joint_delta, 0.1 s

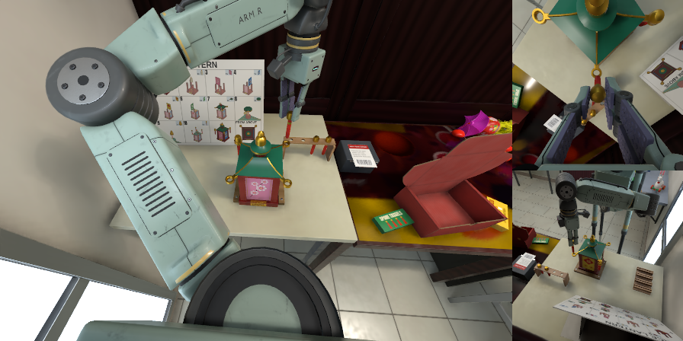R joints -50 116 69 100 -120 -104 -13, 664 -57 266, 0 0 -100, 71 70 0, 20. Torso joints 603. Base. Camera 231 5 547, 63 4 -78, 7 -100 0

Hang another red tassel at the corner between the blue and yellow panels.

R500490496506505494489490 B500500500
